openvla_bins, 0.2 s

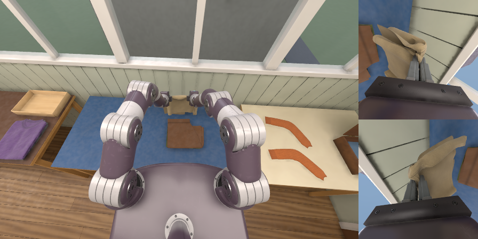R 83 -166 983, -13 -28 95, 0 96 29, 10. L -81 -162 982, 13 -28 95, 1 -96 -28, 7. Base. Head 0 58. Camera 1848, 0 -53 -85

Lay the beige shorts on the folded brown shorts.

128 128 128 128 128 128 14 128 128 128 128 128 128 15 127 104 129 128 128
